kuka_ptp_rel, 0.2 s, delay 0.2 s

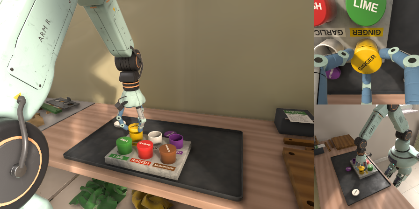R joints -7 26 105 -1 41 -52, 467 59 927, 1 0 -100, 50 87 0, 49, tips 0 -33 146, 28 16 146, -28 16 146. Torso joints 278. Base. Camera -128 -295 1267, 86 37 -35, 38 -92 -5

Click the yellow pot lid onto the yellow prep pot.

PTP_REL {A1 0.00, A2 1.02, A3 -0.05, A4 -0.04, A5 -0.93, A6 0.05}
GRIP(34.3)
